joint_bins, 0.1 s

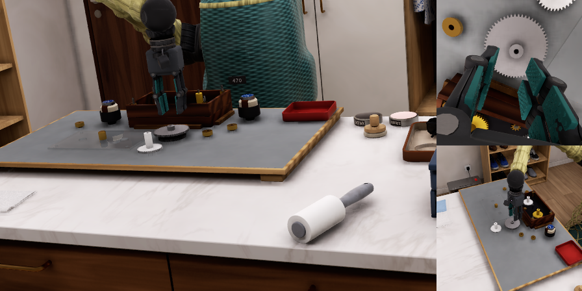R joints 128 15 52 79 -48 -76 46, 839 -10 110, 1 0 -100, 0 -100 0, 36. Torso joints 449. Camera 2530 616 540, -91 -28 -29, -25 96 -13

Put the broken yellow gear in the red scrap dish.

134 130 129 138 129 129 134 82 128
